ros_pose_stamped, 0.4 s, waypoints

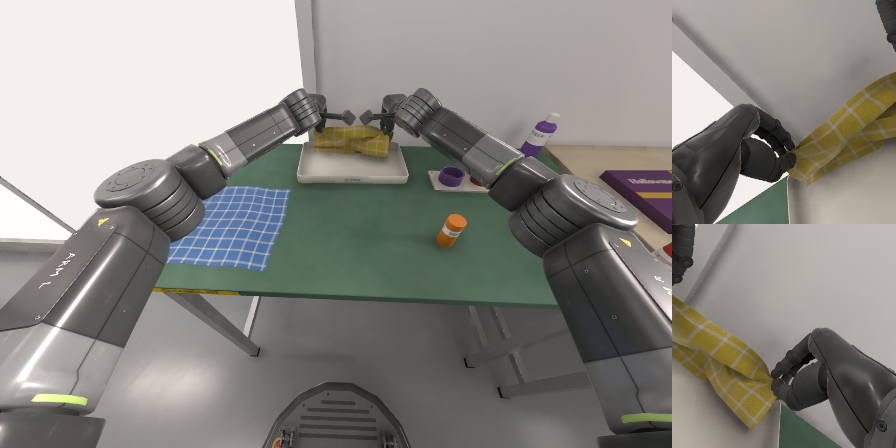R 818 -125 955, 51 1 -86, 86 10 51, 0, tips 16 32 123, 23 46 124, 5 45 125, -10 43 56, -22 41 51. L 816 71 955, 51 1 -86, -86 8 -51, 0, tips 17 -37 124, 23 -52 124, 6 -48 126, -10 -43 56, -22 -42 51. Base. Camera 156 2 1270, 65 2 -76, 3 -100 0
right_pose: {position: {x: 0.8183, y: -0.1248, z: 0.9548}, orientation: {x: 0.648, y: 0.715, z: 0.179, w: 0.193}}
right_gripper: {position: 0.0000}
right_thumb: {thumb_x: 0.0159, thumb_y: 0.0320, thumb_z: 0.1233}
right_index: {index_x: 0.0232, index_y: 0.0455, index_z: 0.1241}
right_middle: {middle_x: 0.0053, middle_y: 0.0449, middle_z: 0.1245}
right_ring: {ring_x: -0.0097, ring_y: 0.0426, ring_z: 0.0557}
right_little: {little_x: -0.0219, little_y: 0.0415, little_z: 0.0509}
left_pose: {position: {x: 0.8162, y: 0.0712, z: 0.9548}, orientation: {x: -0.657, y: 0.707, z: -0.176, w: 0.196}}
left_gripper: {position: 0.0000}
left_thumb: {thumb_x: 0.0169, thumb_y: -0.0366, thumb_z: 0.1235}
left_index: {index_x: 0.0228, index_y: -0.0522, index_z: 0.1235}
left_middle: {middle_x: 0.0059, middle_y: -0.0476, middle_z: 0.1259}
left_ring: {ring_x: -0.0104, ring_y: -0.0431, ring_z: 0.0561}
left_little: {little_x: -0.0219, little_y: -0.0419, little_z: 0.0509}
base: {forward: 0.0000, left: 0.0000, turn_left: 0.000}

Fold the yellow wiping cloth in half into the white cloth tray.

right_pose: {position: {x: 0.7687, y: -0.1257, z: 0.9170}, orientation: {x: 0.653, y: 0.721, z: 0.158, w: 0.171}}
right_gripper: {position: 0.0001}
right_thumb: {thumb_x: 0.0165, thumb_y: 0.0415, thumb_z: 0.1204}
right_index: {index_x: 0.0213, index_y: 0.0413, index_z: 0.1219}
right_middle: {middle_x: 0.0051, middle_y: 0.0406, middle_z: 0.1222}
right_ring: {ring_x: -0.0106, ring_y: 0.0424, ring_z: 0.0559}
right_little: {little_x: -0.0214, little_y: 0.0412, little_z: 0.0514}
left_pose: {position: {x: 0.7666, y: 0.0707, z: 0.9176}, orientation: {x: -0.662, y: 0.712, z: -0.156, w: 0.173}}
left_thumb: {thumb_x: 0.0159, thumb_y: -0.0463, thumb_z: 0.1204}
left_index: {index_x: 0.0222, index_y: -0.0514, index_z: 0.1234}
left_middle: {middle_x: 0.0052, middle_y: -0.0398, middle_z: 0.1217}
left_ring: {ring_x: -0.0106, ring_y: -0.0434, ring_z: 0.0560}
left_little: {little_x: -0.0215, little_y: -0.0419, little_z: 0.0508}
